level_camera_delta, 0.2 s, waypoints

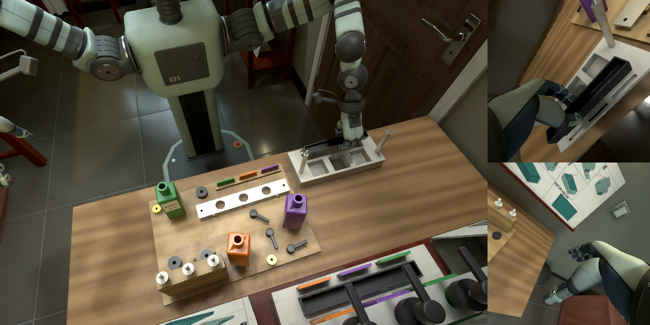R -419 398 270, 1 100 0, -1 0 -100, 81, tips 13 -10 103, 18 89 104, 3 90 105, -11 90 102. L 268 672 501, -2 97 25, -27 -24 93, 21, tips 13 -22 104, 20 -55 105, 5 -55 105, -9 -36 47. Base. Camera 1536, -3 84 54, 100 3 0

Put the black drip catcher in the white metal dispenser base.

R500500500500500500500 L500503499500500500485t501487496i499508498m500506498r500500500 B500500500
